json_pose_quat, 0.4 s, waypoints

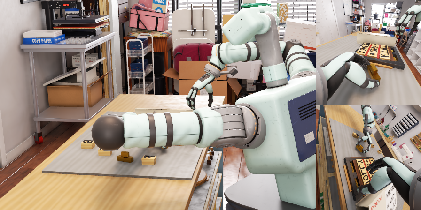R 462 -119 121, 0 0 -100, 44 90 0, 52, tips 12 7 105, 17 72 106, 3 72 105. L 474 93 34, -33 -67 -66, -90 44 -1, 45, tips 13 -10 105, 18 -68 105, 3 -68 105. Base. Camera -658 1323 617, 66 -71 -26, -74 -67 -3
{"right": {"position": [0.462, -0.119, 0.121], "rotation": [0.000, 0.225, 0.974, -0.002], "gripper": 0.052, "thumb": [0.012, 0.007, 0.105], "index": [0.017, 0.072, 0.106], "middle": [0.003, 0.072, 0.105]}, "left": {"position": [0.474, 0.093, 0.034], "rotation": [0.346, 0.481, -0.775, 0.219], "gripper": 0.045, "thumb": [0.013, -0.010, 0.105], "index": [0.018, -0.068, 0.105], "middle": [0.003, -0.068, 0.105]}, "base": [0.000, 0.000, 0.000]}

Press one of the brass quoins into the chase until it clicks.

{"right": {"middle": [0.004, 0.072, 0.105]}, "left": {"position": [0.474, 0.093, 0.027], "gripper": 0.030, "thumb": [0.014, -0.028, 0.102], "index": [0.017, -0.057, 0.104], "middle": [0.004, -0.060, 0.104]}}
